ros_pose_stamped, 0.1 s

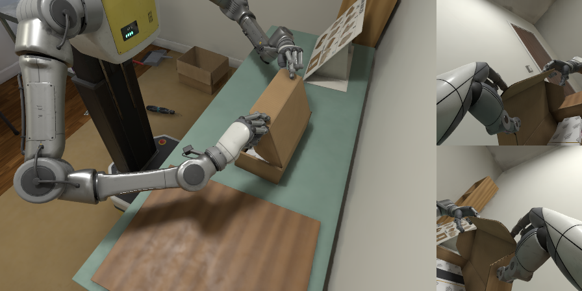R 605 -131 994, 41 78 -48, 21 43 88, 42, tips 12 11 134, 16 91 135, 7 47 80, -11 44 71. L 609 128 1000, 36 -76 -54, -31 45 -84, 33, tips 13 -18 133, 17 -87 135, 7 -47 79, -11 -43 71. Base. Camera 726 -633 1525, -29 58 -76, 90 44 0
right_pose: {position: {x: 0.6047, y: -0.1312, z: 0.9941}, orientation: {x: 0.200, y: 0.835, z: 0.496, w: 0.127}}
right_gripper: {position: 0.0424}
right_thumb: {thumb_x: 0.0120, thumb_y: 0.0106, thumb_z: 0.1341}
right_index: {index_x: 0.0160, index_y: 0.0914, index_z: 0.1352}
right_middle: {middle_x: 0.0070, middle_y: 0.0470, middle_z: 0.0805}
right_ring: {ring_x: -0.0109, ring_y: 0.0436, ring_z: 0.0713}
left_pose: {position: {x: 0.6086, y: 0.1280, z: 1.0005}, orientation: {x: -0.230, y: 0.847, z: -0.473, w: 0.083}}
left_gripper: {position: 0.0330}
left_thumb: {thumb_x: 0.0133, thumb_y: -0.0178, thumb_z: 0.1334}
left_index: {index_x: 0.0165, index_y: -0.0865, index_z: 0.1351}
left_middle: {middle_x: 0.0069, middle_y: -0.0474, middle_z: 0.0792}
left_ring: {ring_x: -0.0106, ring_y: -0.0432, ring_z: 0.0708}
base: {forward: 0.0000, left: 0.0000, turn_left: 0.000}

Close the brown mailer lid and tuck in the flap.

right_pose: {position: {x: 0.6086, y: -0.1325, z: 0.9958}, orientation: {x: 0.183, y: 0.854, z: 0.469, w: 0.131}}
right_gripper: {position: 0.0457}
right_thumb: {thumb_x: 0.0111, thumb_y: 0.0080, thumb_z: 0.1341}
right_index: {index_x: 0.0160, index_y: 0.0942, index_z: 0.1352}
right_middle: {middle_x: 0.0065, middle_y: 0.0470, middle_z: 0.0804}
right_ring: {ring_x: -0.0109, ring_y: 0.0436, ring_z: 0.0717}
left_pose: {position: {x: 0.6114, y: 0.1340, z: 1.0063}, orientation: {x: -0.250, y: 0.873, z: -0.415, w: 0.055}}
left_gripper: {position: 0.0010}
left_thumb: {thumb_x: 0.0139, thumb_y: -0.0300, thumb_z: 0.1309}
left_index: {index_x: 0.0176, index_y: -0.0716, index_z: 0.1321}
left_middle: {middle_x: 0.0069, middle_y: -0.0474, middle_z: 0.0787}
left_ring: {ring_x: -0.0106, ring_y: -0.0432, ring_z: 0.0698}
